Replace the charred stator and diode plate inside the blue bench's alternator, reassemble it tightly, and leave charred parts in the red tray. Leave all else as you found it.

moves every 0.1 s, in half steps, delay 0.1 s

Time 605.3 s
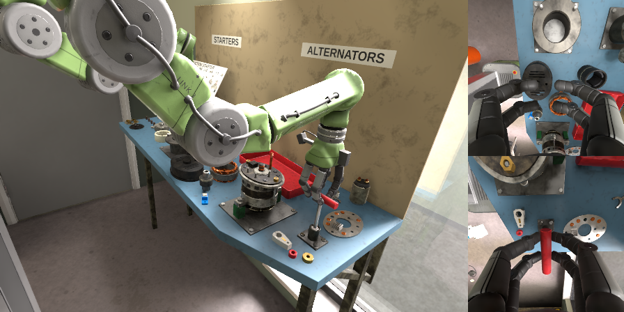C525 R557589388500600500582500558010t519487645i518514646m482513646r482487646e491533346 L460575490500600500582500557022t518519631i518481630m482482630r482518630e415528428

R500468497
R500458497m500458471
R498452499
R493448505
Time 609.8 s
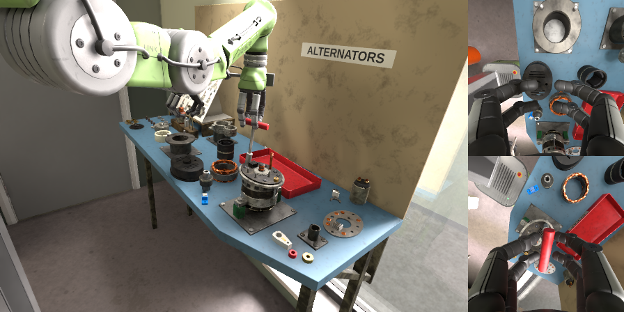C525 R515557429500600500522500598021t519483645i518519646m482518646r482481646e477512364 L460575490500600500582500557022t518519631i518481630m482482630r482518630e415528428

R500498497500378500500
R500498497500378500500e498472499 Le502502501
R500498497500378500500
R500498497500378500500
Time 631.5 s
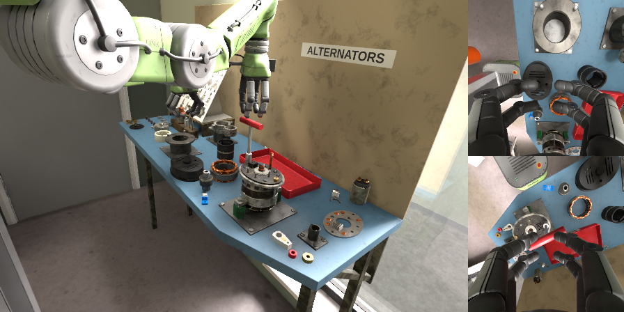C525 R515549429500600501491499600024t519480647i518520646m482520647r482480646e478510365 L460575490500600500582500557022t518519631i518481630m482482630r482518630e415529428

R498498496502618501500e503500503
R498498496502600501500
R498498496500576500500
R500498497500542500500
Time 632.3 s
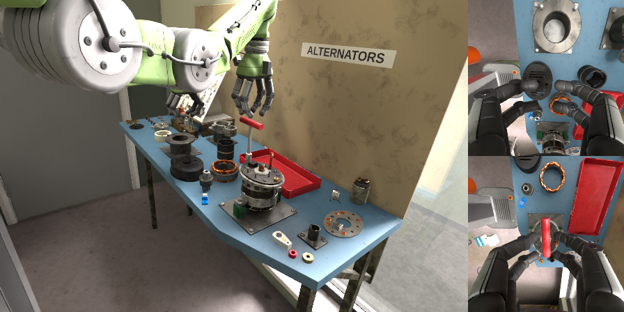C525 R515549429500600500580500561024t519480647i518520646m482520647r482480646e478511366 L460575490500600500582500557022t518519631i518481630m482482630r482518630e415529428

R498530496500498500500e500516497
R498540496500490500500e498518496
R500536497500476500500e498512496
R500524497500442500500
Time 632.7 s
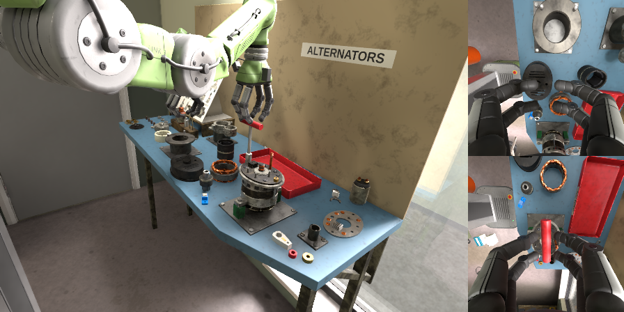C525 R515555429500600500578500563024t519480647i518520646m482520647r482480646e478514365 L460575490500600500582500557022t518519631i518481630m482482630r482518630e415529428

R500506497501408498500
R500498497501390498500
R498498496500384500500
R498500496500382500500
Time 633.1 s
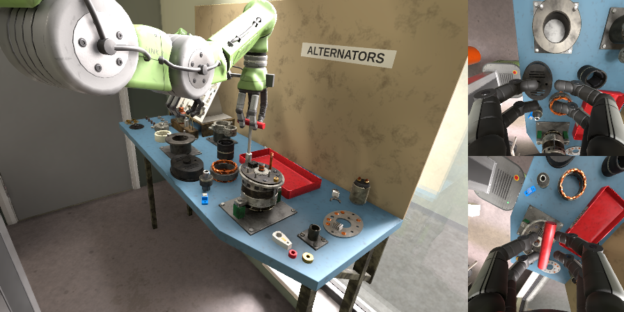C525 R515558429500600500532500595024t519480647i518520646m482520647r482480646e477513364 L460575490500600500582500557022t518519631i518481630m482482630r482518630e415529428

R500498497500384500500
R500498497500382500500
R500498497500382500500e500474497 Le502502501
R500498497500382500500
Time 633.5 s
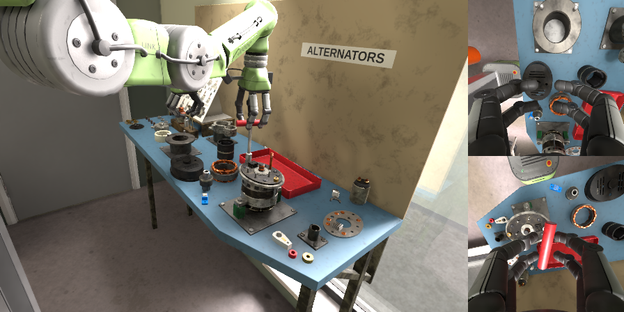C525 R515558429500600500450500587024t519480647i518520646m482520647r482480646e477510363 L460575490500600500582500557022t518519631i518481630m482482630r482518630e415529428

R500498497501384498500
R498498496501382498500
R498498496500382500500
R500500497498382499500
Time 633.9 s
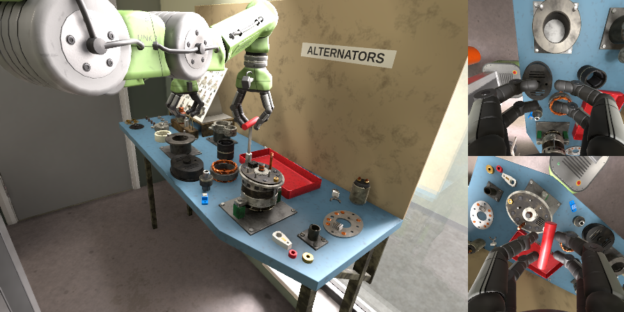C525 R515558429500600501402500520024t519480647i518520646m482520647r482480646e477505362 L460575490500600500582500557022t518519631i518481630m482482630r482518630e415529429

R500498497500384500500
R497498497500384500500e500474500 Le502502501
R500498497501382498500
R500498497501382498500e500492500
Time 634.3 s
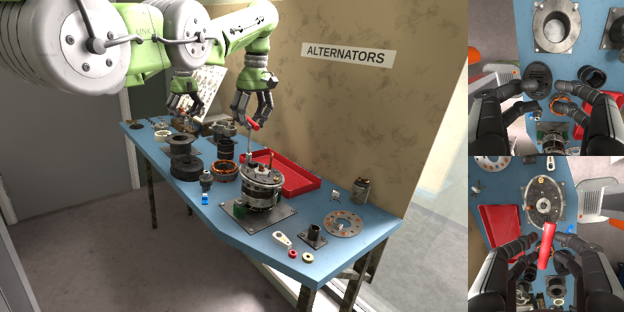C525 R515558429500600500420500440024t519480647i518520646m482520647r482480646e477501362 L460575490500600500582500557022t518519631i518481630m482482630r482518630e415529429

R498500496500382500500e502504501
R498498496500384500500
R500498497501384498500e502500501
R500498497501382498500
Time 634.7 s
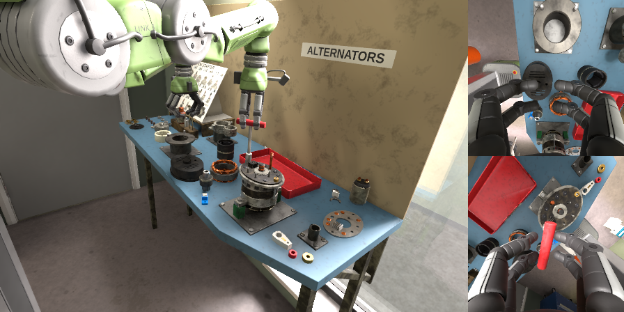C525 R515558429500600500492500400024t519480647i518520646m482520647r482480646e476500362 L459575490500600500582500557022t518519631i518481630m482482630r482518630e415530429

R500498497500386500500
R500498497500408500500e503506503 Le502486501
R498498496500436500500
R498494496500486500500
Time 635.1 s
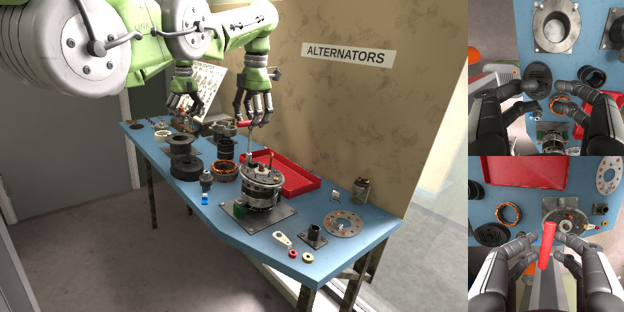C525 R515558429500600500564500423024t519480647i518520646m482520647r482480646e477499362 L460575490500600500582500557022t518519631i518481630m482482630r482518630e415529429

R500486497500528500500
R500464497500538500500
R498448496500534500500
R500460497500560500500
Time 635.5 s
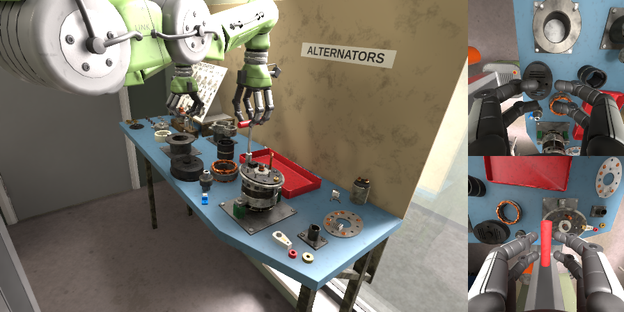C525 R515554429500600500560500420024t519480647i518520646m482520647r482480646e477499362 L460575490500600500582500557022t518519631i518481630m482482630r482518630e415529428

R500484497500596500500
R500498497500618500500e503514505
R500498497500622500500
R498500496500622500500
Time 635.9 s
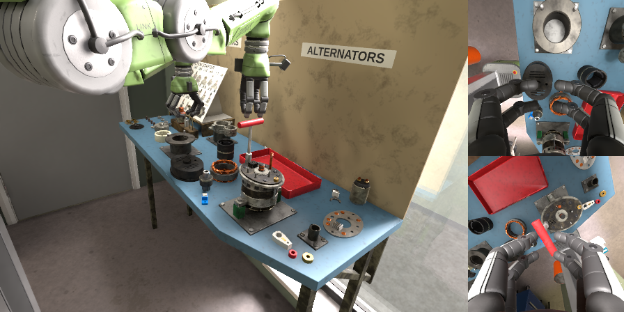C525 R515549429500600500504500400024t519480647i518520646m482520647r482480646e477500363 L460575490500600500582500557022t518519631i518481630m482482630r482518630e415529428

R500498497500622500500
R498500496502622501500
R500498497502622501500
R498500496500624500500
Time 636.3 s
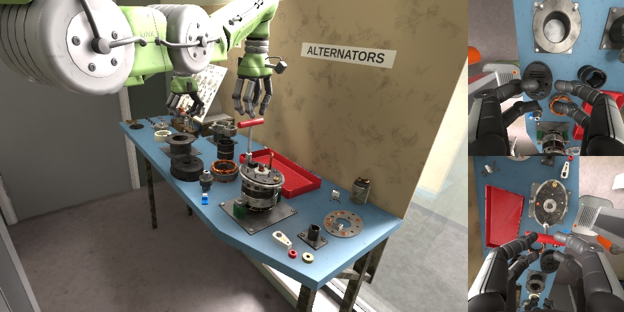C525 R515549429500600500426500433024t519480647i518520646m482520647r482480646e477504364 L460575490500600500582500557022t518519631i518481630m482482630r482518630e415529428

R500498497500622500500
R500498497500622500500
R500498497502622501500e506512508
R498500499502622501500e505506504
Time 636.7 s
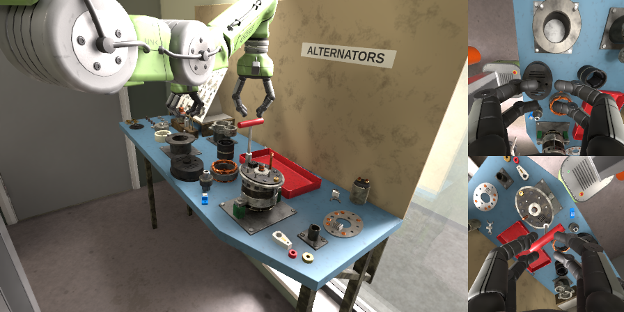C525 R516549429501600500401500515024t519480647i518520646m482520647r482480646e478509365 L460575490500600500582500557022t518519631i518481630m482482630r482518630e415529428

R498498496502624501500e505500504
R498498496500622500500e505498504
R498498496500622500500e503498503
R500498497502622501500e503498503
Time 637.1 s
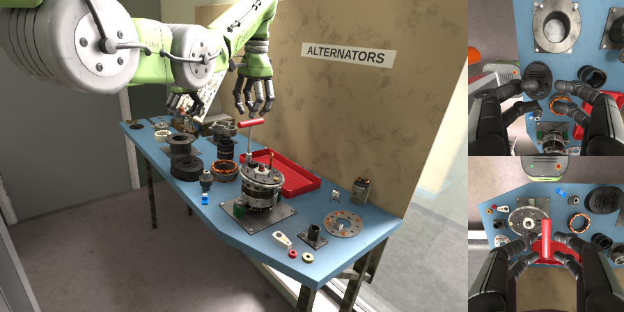C525 R515549429500600500449500586024t519480647i518520646m482520647r482480646e478510365 L460575490500600500582500557022t518519631i518481630m482482630r482518630e415529428

R500498497502622501500e503498503
R500500497502622501500e503500503
R500500497500620500500e502500501
R498498496500602500500
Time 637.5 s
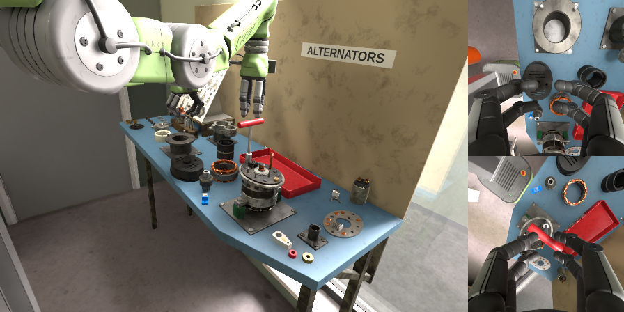C525 R515549429500600500533500594024t519480647i518520646m482520647r482480646e478510365 L460575490500600500582500557022t518519631i518481630m482482630r482518630e415529428

R498498496500578500500e503502503
R500498497500544500500
hold
hold
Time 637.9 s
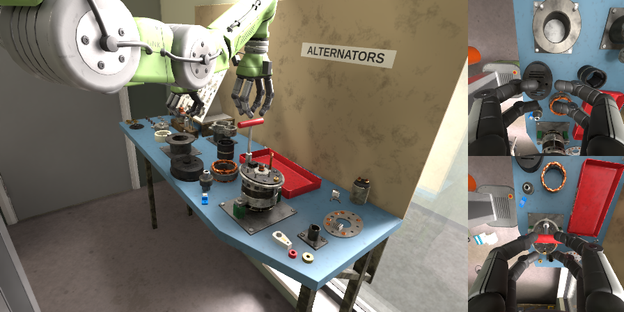C525 R515549429500600500579500561024t519480647i518520646m482520647r482480646e478510365 L460575490500600500582500557022t518519631i518481630m482482630r482518630e415529428

hold
R498516496502502501500
R498534496
R500540494500492500500
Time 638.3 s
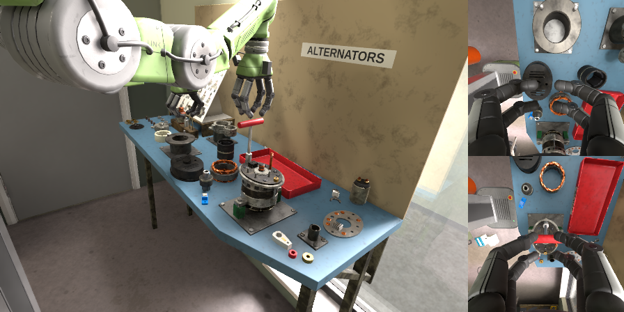C525 R515550429500600500580500560024t519480647i518520646m482520647r482480646e478511365 L460575490500600500582500557022t518519631i518481630m482482630r482518630e415529428

R500534497501474498500
R500520497501438498500
R498506496500404500500
R498500496500384500500
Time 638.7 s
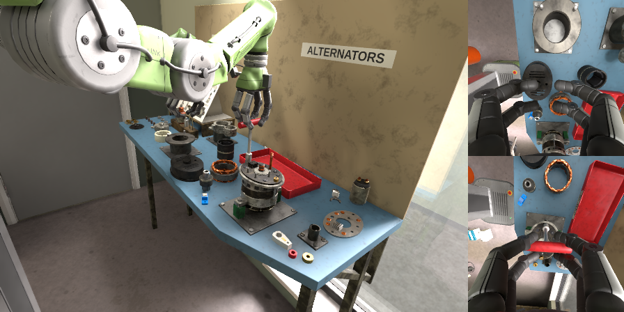C525 R515558429500600500566500575024t519480647i518520646m482520647r482480646e478515364 L460575490500600500582500557022t518519631i518481630m482482630r482518630e415529428

R500500497500380500500
R500500497500380500500
R500498497501378498500
R500498497501378498500
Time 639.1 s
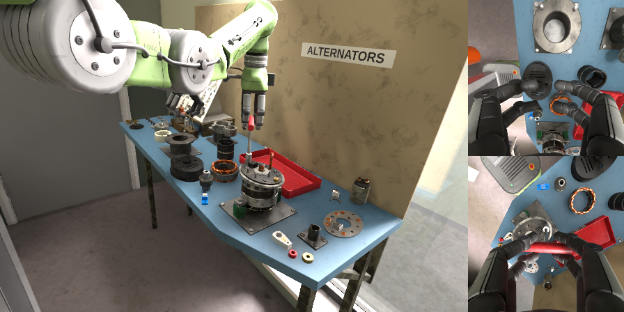C525 R515558429500600500488500599024t519480647i518520646m482520647r482480646e477511364 L459575490500600500582500557022t518519631i518481630m482482630r482518630e415529428

R500498497500380500500
R498498496500380500500
R500498497501380498500
R500498497501380498500
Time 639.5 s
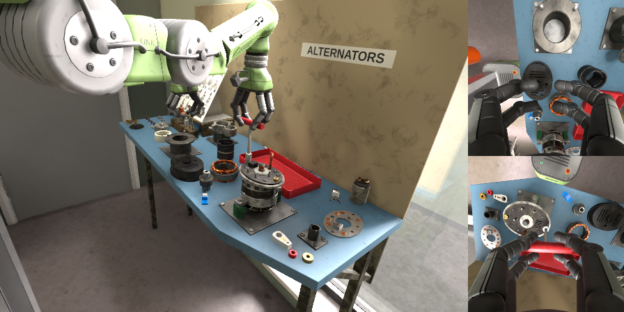C525 R515558429500600500416499554024t519480647i518520646m482520647r482480646e477508363 L460575490500600500582500557022t518519631i518481630m482482630r482518630e415529428

R500498497500380497500
R498498496498380499500
R498498496500378500500
R500498497500378500500
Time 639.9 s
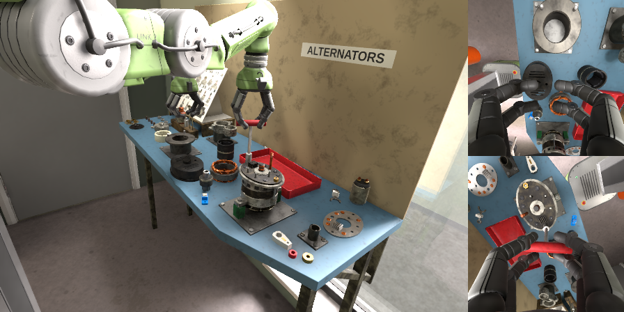C525 R515558429500600500404500471024t519480647i518520646m482520647r482480646e477504362 L460575490500600500582500557022t518519631i518481630m482482630r482518630e415529428

R500500497501378498500
R500498497501380498500
R498498496500380500500
R500498497500378500500e502494501
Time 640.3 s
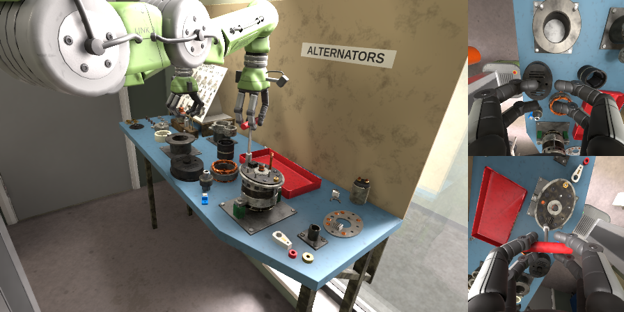C525 R515558429500600500460500408024t519480647i518520646m482520647r482480646e476501362 L460575490500600500582500557022t518519631i518481630m482482630r482518630e415529428

R500498497501380498500
R500500497501380498500e502502501
R498498496500382500500
R498498496500402500500e502508504 Le502498501
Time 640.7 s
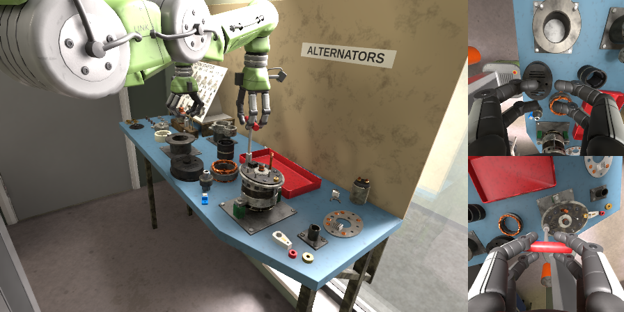C525 R516558429500600501544500410024t519480647i518520646m482520647r482480646e476500362 L460575490500600500582500557022t518519631i518481630m482482630r482518630e415529428

R500496497501432498500
R500490497500476500500
R500476497500514500500
R500462497500534500500
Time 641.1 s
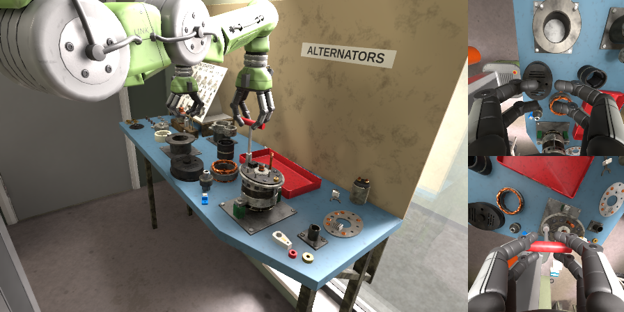C525 R515557429500600500582500442024t519480647i518520646m482520647r482480646e476500362 L460575490500600500582500557022t518519631i518481630m482482630r482518630e415529428

R498456496500544500500
R498468496500572500500
R498486499500602500500
R498498499502618501500
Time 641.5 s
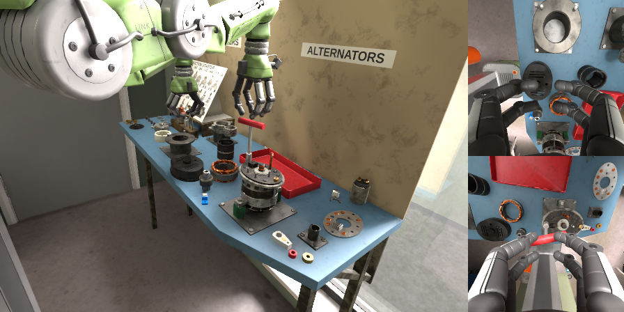C525 R515550429500600500557500418024t519480647i518520646m482520647r482480646e477498362 L460575490500600500582500557022t518519631i518481630m482482630r482518630e415529428

R500498497502620501500e503512505
R501500496499620502500
R500498497499620502500
R500498497500620500500
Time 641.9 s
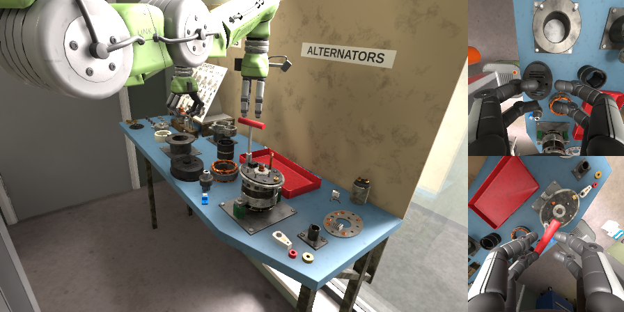C525 R515549429500600500476500403024t519480647i518520646m482520647r482480646e477501363 L460575490500600500582500557022t518519631i518481630m482482630r482518630e415529428

R498500496500620500500
R498500496500620500500
R500498497500620500500
R500498497500620500500
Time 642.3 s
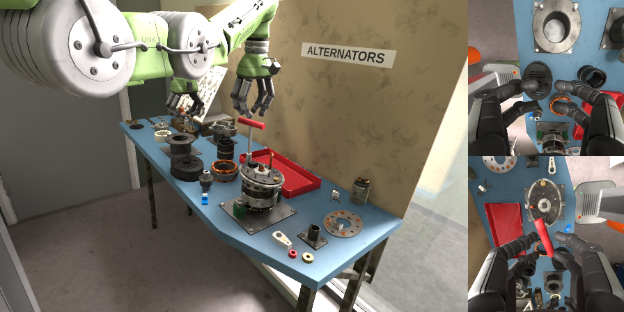C525 R515550429500600500410500456024t519480647i518520646m482520647r482480646e478506364 L460575490500600500582500557022t518519631i518481630m482482630r482518630e415529428

R500500497502620501500e502512504
R498500496502620501500
R500498497500620500500e503504503
R500498497500620500500e502498504
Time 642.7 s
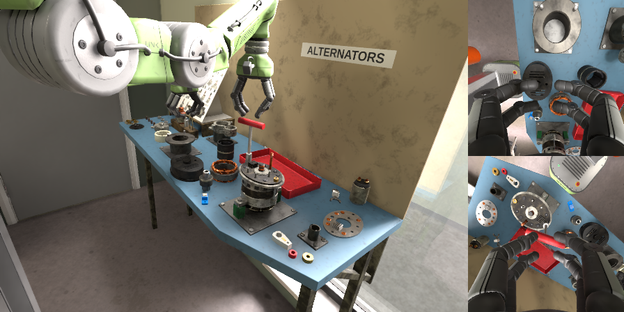C525 R515550429500600501408500539024t519480647i518520646m482520647r482480646e478510365 L460575490500600500582500557022t518519631i518481630m482482630r482518630e415529428

R500498497502620501500e502496501
R498498496502620501500
R498498496500620503500e503502505
R498498499502620501500e505498504
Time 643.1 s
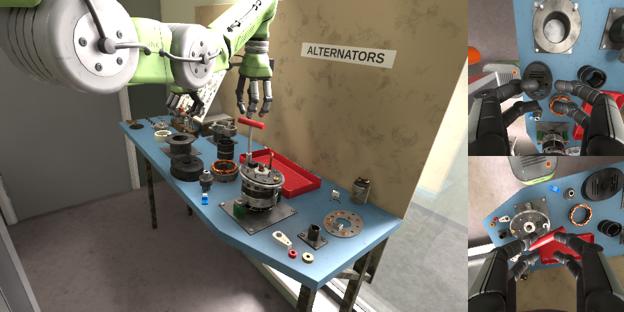C525 R515549429500600501470500596024t519480647i518520646m482520647r482480646e478510365 L460575490500600500582500557022t518519631i518481630m482482630r482518630e415528428

R500500497500618500500e503498503
R498500496500600500500e502496501 Le502502501
R498498496500576500500
R500498497500544500500
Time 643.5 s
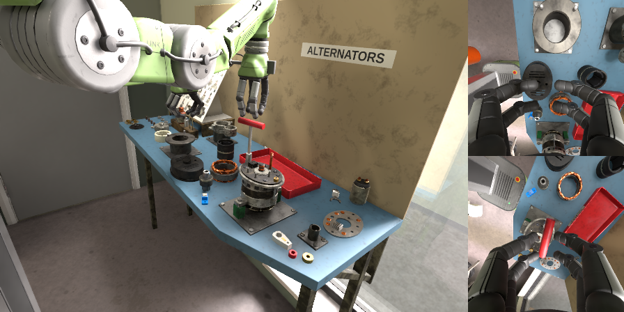C525 R515550429500600500549500587024t519480647i518520646m482520647r482480646e478510365 L460575490500600500582500557022t518519631i518481630m482482630r482518630e415528428

hold
hold
hold
hold
hold
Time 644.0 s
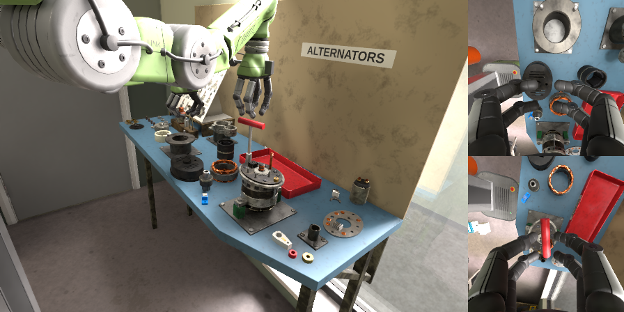C525 R515549429500600500565500576024t519480647i518520646m482520647r482480646e478510365 L460575490500600500582500557022t518519631i518481630m482482630r482518630e415528428

R498498496
hold
R498498496
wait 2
R500516494
R501532496502496501500
R500540497500484500500
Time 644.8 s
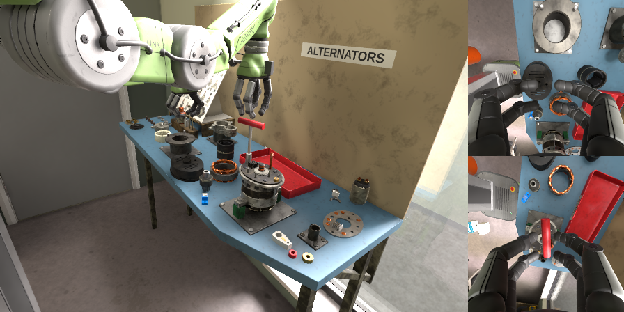C525 R515550429500600500564500576024t519480647i518520646m482520647r482480646e478511365 L460575490500600500582500557022t518519631i518481630m482482630r482518630e415528428

R500534500501468498500
R498520499501434498500
R498506496500402500500
R498498496500384500500
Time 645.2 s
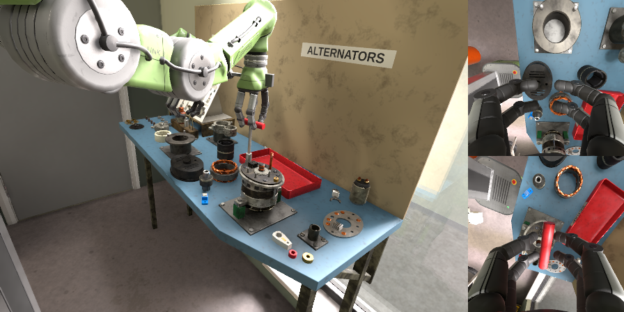C525 R516558429500600500543500590024t519480647i518520646m482520647r482480646e478514364 L460575490500600500582500557022t518519631i518481630m482482630r482518630e415528428

R498498496500380500500
R500498497500378500500
R500498497500378500500
R500498497501380498500
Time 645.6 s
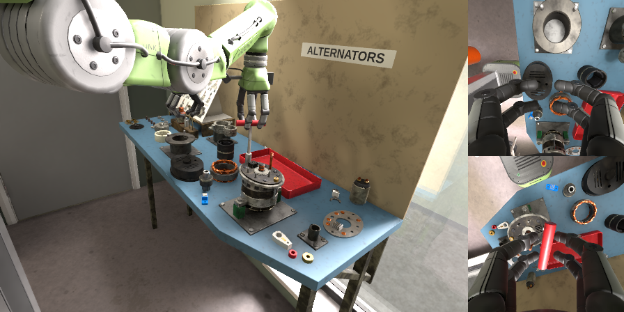C525 R515558429500600500460500592024t519480647i518520646m482520647r482480646e477511363 L459575490500600500582500557022t518519631i518481630m482482630r482518630e415528428

R500498497501380498500
R498498496500378500500
R500498497500378500500
R500500497501380498500
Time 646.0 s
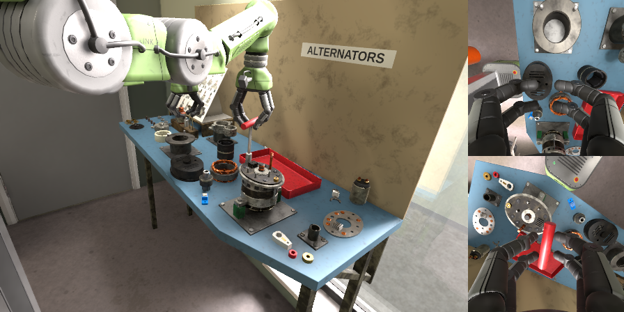C525 R515558429500600500404500529024t519480647i518520646m482520647r482480646e477507363 L460575490500600500582500557022t518519631i518481630m482482630r482518630e415528428

R500498497501380498500
R498498496500378500500
R498498496498378499500
R500498497501380498500
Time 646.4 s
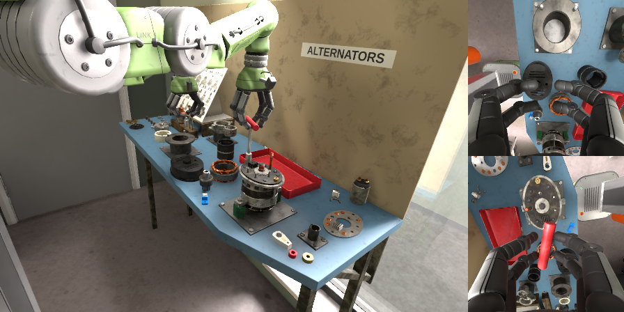C525 R515558429500600500416500445024t519480647i518520646m482520647r482480646e477504362 L460575490500600500582500557022t518519631i518481630m482482630r482518630e415528428

R500498497501378498500
R500498497501378498500
R498498496500378500500e502492501
R498500496500380500500
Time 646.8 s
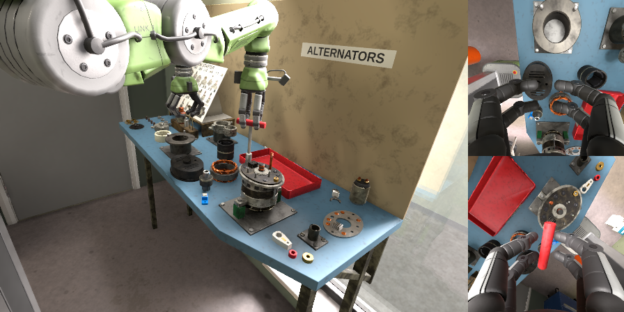C525 R515558429500600501488501401024t519480647i518520646m482520647r482480646e476500362 L460575490500600500582500557022t518519631i518481630m482482630r482518630e415528428

R500498497501384498500e502502501
R500498497501404498500
R500500497500432500500e503502503
R500498497500478500500
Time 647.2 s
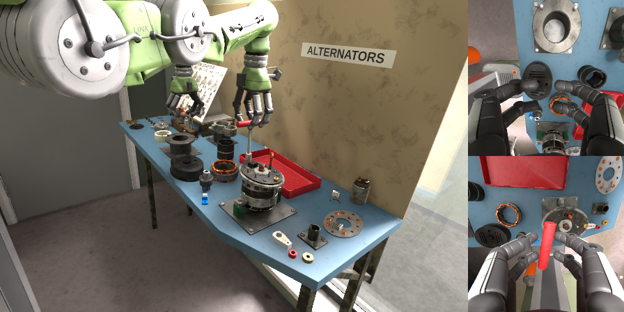C525 R515558429500600501563500422024t519480647i518520646m482520647r482480646e476500362 L460575490500600500582500557022t518519631i518481630m482482630r482518630e415529428

R501498498500518500500
R507498504500530500500
R515498507500522500500
R512498505
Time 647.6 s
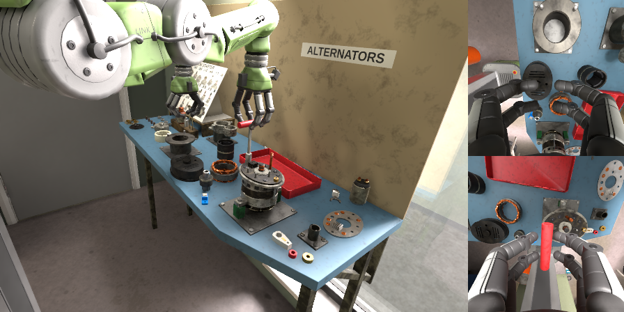C525 R516558429500600500563500423024t519480647i518520646m482520647r482480646e477500363 L460575490500600500582500557022t518519631i518481630m482482630r482518630e415529428

hold
hold
hold
Rt500503500i500498500m500497500r500502500
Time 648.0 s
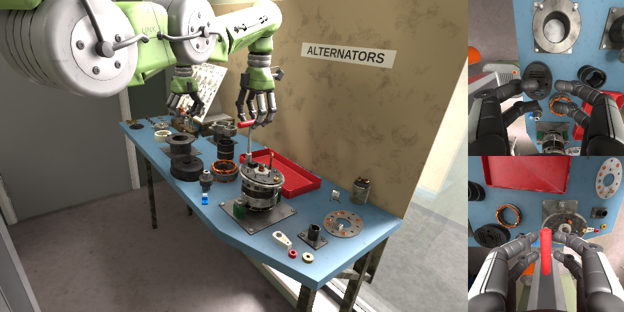C525 R518558431500600500560500420024t519480647i518520646m482520647r482480646e478500364 L460575490500600500582500557022t518519631i518481630m482482630r482518630e415529428

Rt500506500i500496500m500495500r500504500
Ri500496500m500495500r500504500
Rt500506500i500496500m500495500r500504500
Rt500503500i500496500m500494500r500504500
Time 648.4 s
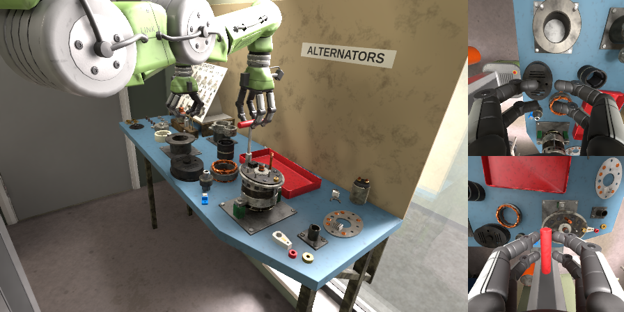C525 R518557430500600500560500420017t519485647i518518646m482517647r482483646e478500364 L459575490500600500582500557022t518519631i518481630m482482630r482518630e415529428

Rt500500499i500501500m500499499r500505500
Rt500507497i500491497m500490496r500508497
Rt500520490i500474487m500474486r500526487
Rt500530483i500459475m500459474r500539475
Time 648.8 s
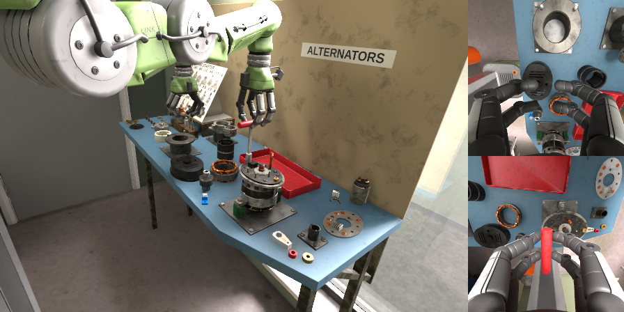C525 R518558430500600500560500420014t519487646i518516646m482515647r482485647e478500364 L460575490500600500582500557022t518519631i518481630m482482630r482518630e415529428

Rt500532480i500457470m500456469r500542471
R500494497i500457471m500457470r500541472
R500484497i500458472
R500472497t500530481
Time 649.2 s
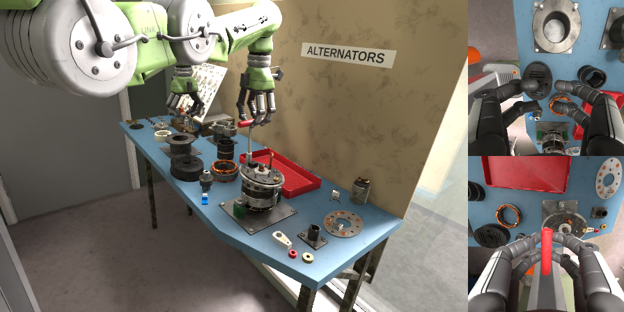C525 R518557430500600500560500420010t519489646i518515645m482513646r482487645e478500364 L460575490500600500582500557022t518519631i518481630m482482630r482518630e415529428

R498462499
R498456496500502500500
R500454494500508500500
R501456493500522500500
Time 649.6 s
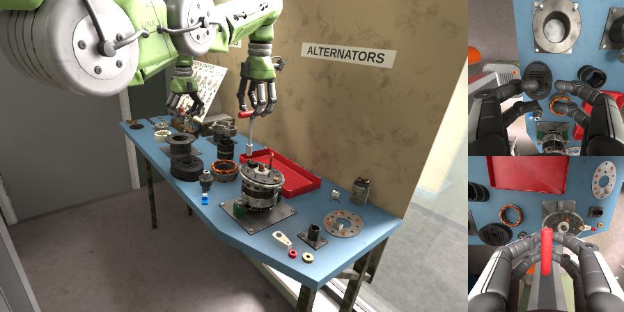C525 R518550430500600500559500419010t519489645i518515645m482513646r482487645e478497364 L460575490500600500582500557022t518519631i518481630m482482630r482518630e415529428

R505468488500552500500
R507482482500584500500
R511492478499606502500
R511494475500614503500
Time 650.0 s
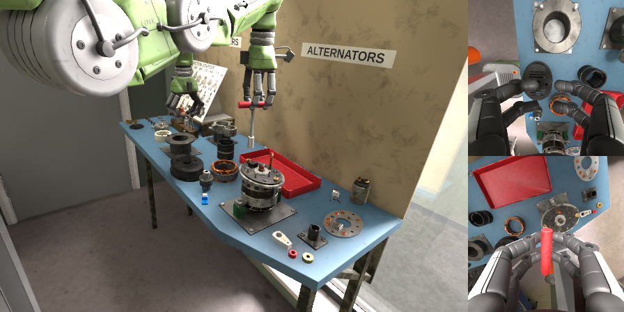C525 R519544428500600500519500402010t519489645i518515645m482513646r482487645e478496363 L460575490500600500582500557022t518519631i518481630m482482630r482518630e415529428

R511494475500616500500
R511494475500618500500
R511494478500616500500
R509494476499616502500
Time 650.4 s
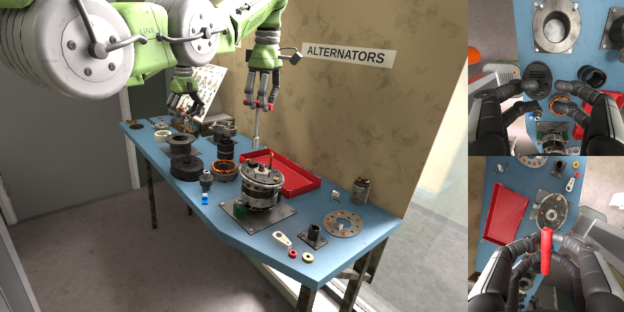C525 R521544424500600501439501420010t519489645i518515645m482513646r482487645e479500361 L460575490500600500582500557022t518519631i518481630m482482630r482518630e415529428

R511494478499616502500e505506494
R511494478500618500500e505498491
R511494475500618500500e503496490
R511494475500616500500e503494490
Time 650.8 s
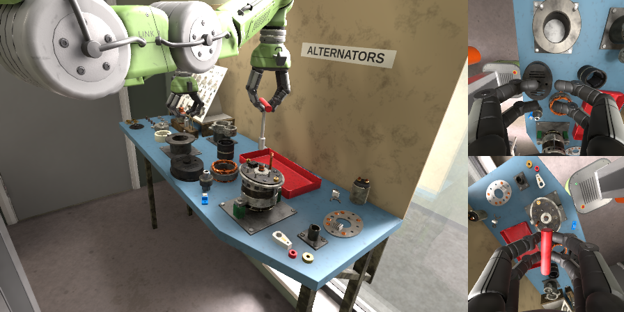C525 R524543420500600500400500492010t519489645i518515645m482513646r482487645e480503360 L460575490500600500582500557022t518519631i518481630m482482630r482518630e415529428

R509492476500616500500e503490490 Le502498501
R509492476500616500500e503490490 Le502502501
R509496476499618502500e505496491
R511496478500618500500e506500492
